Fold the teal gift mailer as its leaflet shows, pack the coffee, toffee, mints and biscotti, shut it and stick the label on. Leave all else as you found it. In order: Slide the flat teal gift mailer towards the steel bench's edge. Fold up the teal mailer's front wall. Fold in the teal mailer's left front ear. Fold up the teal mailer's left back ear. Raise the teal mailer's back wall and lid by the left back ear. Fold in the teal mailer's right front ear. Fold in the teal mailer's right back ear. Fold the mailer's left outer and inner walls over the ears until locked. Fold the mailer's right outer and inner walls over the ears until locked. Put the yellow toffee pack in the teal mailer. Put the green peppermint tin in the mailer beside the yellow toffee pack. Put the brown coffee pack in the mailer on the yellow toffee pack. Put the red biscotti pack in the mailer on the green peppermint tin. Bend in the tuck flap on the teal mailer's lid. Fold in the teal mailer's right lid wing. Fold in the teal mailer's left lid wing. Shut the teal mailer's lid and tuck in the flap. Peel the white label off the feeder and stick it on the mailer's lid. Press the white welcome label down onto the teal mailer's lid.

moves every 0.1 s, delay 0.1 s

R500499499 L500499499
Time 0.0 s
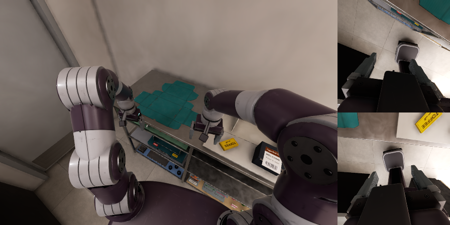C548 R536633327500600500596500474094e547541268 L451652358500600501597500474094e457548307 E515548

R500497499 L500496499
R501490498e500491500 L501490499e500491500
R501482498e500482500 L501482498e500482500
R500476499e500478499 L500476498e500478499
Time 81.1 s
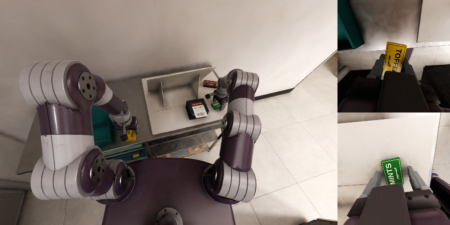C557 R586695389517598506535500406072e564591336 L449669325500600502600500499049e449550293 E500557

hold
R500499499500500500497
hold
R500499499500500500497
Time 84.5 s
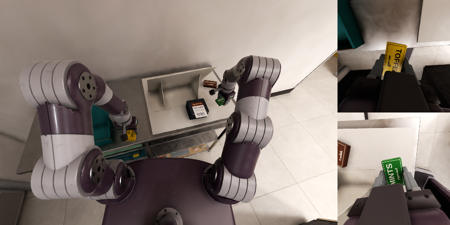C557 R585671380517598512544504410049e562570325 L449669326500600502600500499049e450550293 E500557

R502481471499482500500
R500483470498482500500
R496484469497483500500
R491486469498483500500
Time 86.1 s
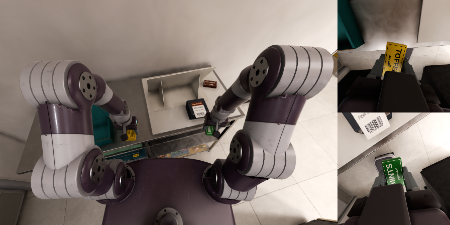C557 R552666327501600504600499494049e549545296 L449669326500600502600500499049e450550294 E500557

hold
hold
R500499499
hold
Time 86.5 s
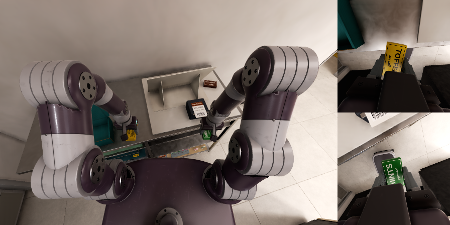C557 R549669325500600502600500499049e547546299 L449669326500600502600500499049e450550294 E500557

B499506503
B497515508
B494526514
B491535519
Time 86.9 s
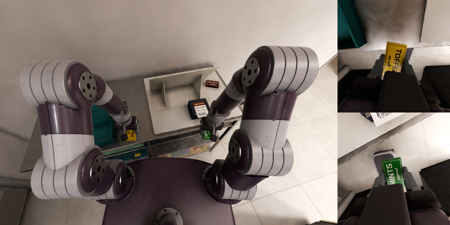C557 R548669325500600502600500499049e546546298 L448669326499600502600501499049e449550294 E500557

B489545524
B487551528
B486557532
B485560533
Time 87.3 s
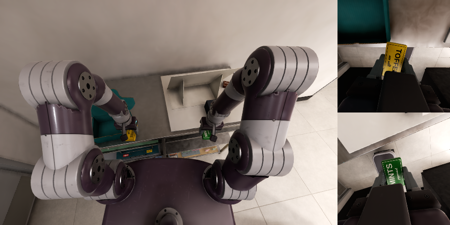C557 R548669325500600502600500499049e550546298 L448669325500600502600500499049e453550295 E500557

B484563534
B484563535
B484562535
B485558532
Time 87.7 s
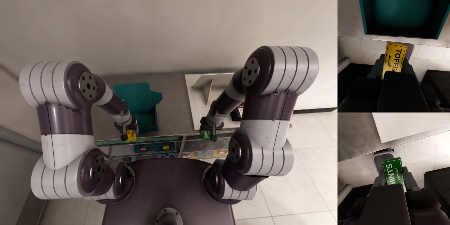C557 R549669325500600502600500499049e551546299 L449669326500600502600500499049e454550295 E500557

B487552529
B489546526
B491538521
B493529515
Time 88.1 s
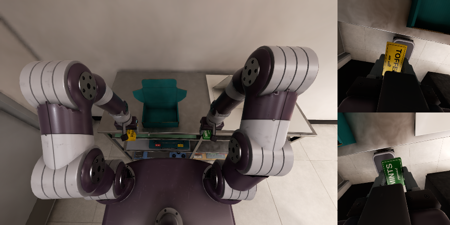C557 R549669325501600502600499499049e551546299 L449669326500600502600500499049e454550295 E500557

B496518510
B498508504
hold
hold
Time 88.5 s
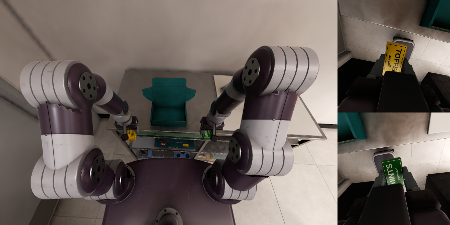C557 R550669325500600502600500499049e549546299 L450669326500600502600500499049e451550294 E500557

hold
hold
hold
L516501512502500500500
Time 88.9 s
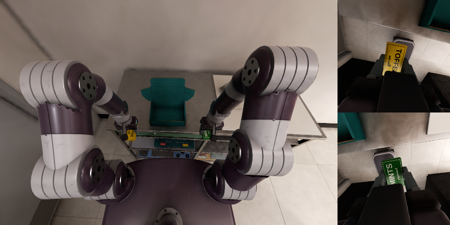C557 R549669325500600502600500499049e547546299 L449669326500600502600500499049e449550294 E500557

L534502525504500500500
L540502529505500500500
L540502529506500500500
L540503529506500499500
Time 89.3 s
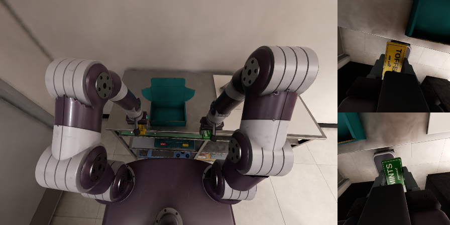C557 R549669325500600502600500499049e547546299 L462670336499600507600501500049e455552298 E500557

L539503529505500499500
L538503531505501499500
L535503533505501499500
L527504538504500499500
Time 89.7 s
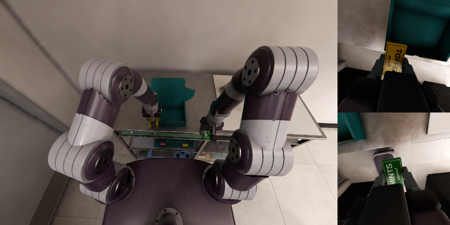C557 R549669325500600502600500499049e547546299 L479672350500599514600501499049e465557304 E500557

L517507542
L510515540
L505524535
L502534521
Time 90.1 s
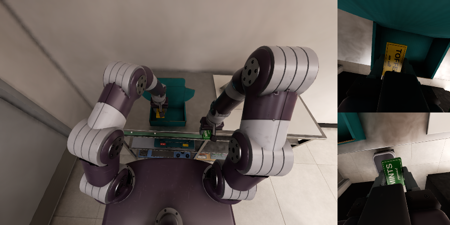C557 R549669325500600502600500499049e547546299 L487678367500599516600500499049e470566315 E500557

L500541507
L499539500
L499531498
L499516499
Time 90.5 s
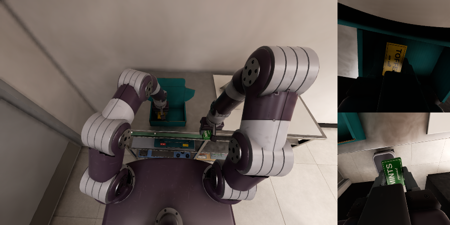C557 R549669324500600502600500499049e547546298 L487695371500599516600500499049e473580323 E500557

L499504499501500500500
hold
hold
L500499499
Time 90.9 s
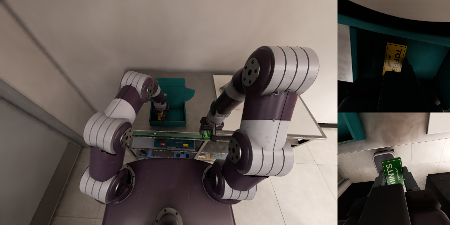C557 R549669325500600502600500499049e547546298 L487697371500599517600500499049e473583325 E500557

hold
hold
L500498498
hold
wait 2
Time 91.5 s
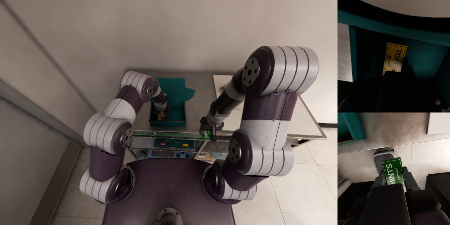C557 R549669325500600502600500499049e547546298 L487697371500599517600500499049e473583325 E500557

L499500499500500500514
hold
L500499499
hold
hold
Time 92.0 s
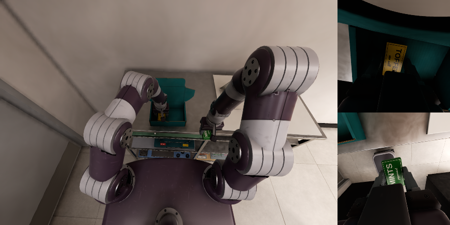C557 R549669325500600502600500499049e547546299 L487697371500599517600500499063e473583325 E500557

hold
L499496499
L499477496
R496499501 L499457492
R482500511502500500500 L499450486
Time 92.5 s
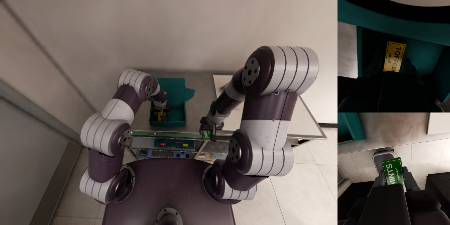C557 R548669325500600502600500499049e547546298 L487690370500598517600500499063e473580323 E500557

R466502522504500500500 L497454479
R458503527505500500500 L493466468
R455503528505500500500 L489478457499500500504
R456503528505500500500 L479487455497500500500
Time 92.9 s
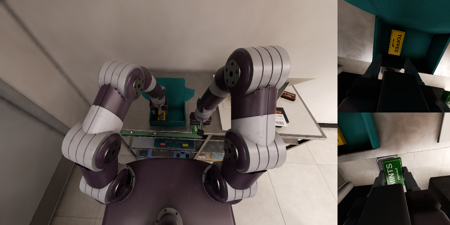C557 R534670335501600507600499499049e540549302 L485673359500598518600500499063e469563311 E500557

R457503528506500501500 L469492458496500500504
R457503529506500501500 L462495462495500500500
R460504531505500501500 L459497465494500500504
R468505537 L457497466493500501500
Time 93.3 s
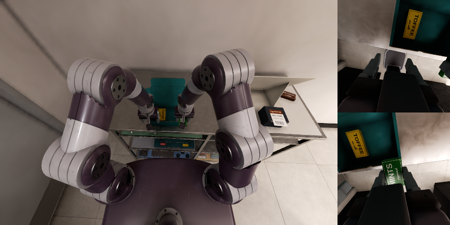C557 R516672348501599515600499499049e529554307 L471670342501599513600499499076e462554301 E500557

R479507542502499501500 L457497467494499501505
R488514543 L458497467494499501500
R493522538 L461497469494500501500
R497534524 L476498480
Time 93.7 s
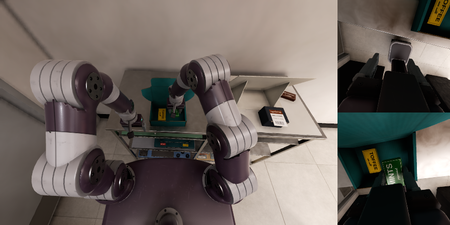C557 R508677366500599516600500500049e523563316 L453669328501600504600499500080e453550295 E500557

R500544509
R502541501 L499499498
R502532499501500500514
R501518499
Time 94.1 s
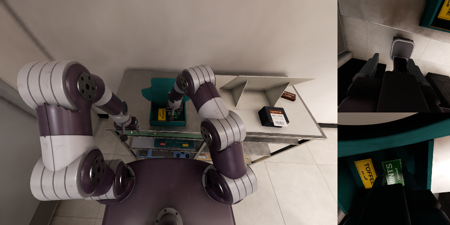C557 R507694370500599516600500500049e520577326 L448669325500600502600500500080e450549293 E500557

hold
hold
R501499498
hold
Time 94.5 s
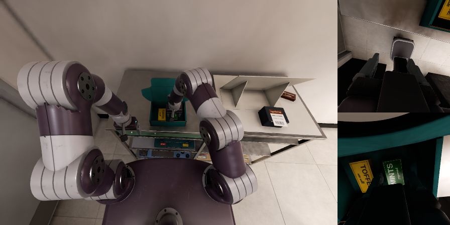C557 R507697371500599517600500500063e520581327 L448669325500600502600500500080e450549293 E500557

R501496499
R500477496
R500456492
R501449485
